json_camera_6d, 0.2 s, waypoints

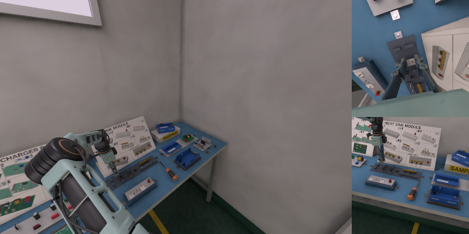R -383 343 811, 8 86 50, -67 -32 67, 27. Base. Camera 1569, 0 -91 -42
{"arm": {"position": [-0.383, 0.343, 0.811], "rotation": [-0.740, 0.385, -0.551, -0.668, -0.324, 0.670], "gripper": 0.027}, "base": [0.000, 0.000, 0.000]}

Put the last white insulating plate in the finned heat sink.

{"arm": {"position": [-0.308, 0.341, 0.752], "rotation": [-0.743, 0.214, -0.634, -0.667, -0.319, 0.673], "gripper": 0.001}, "base": [0.000, 0.000, 0.000]}
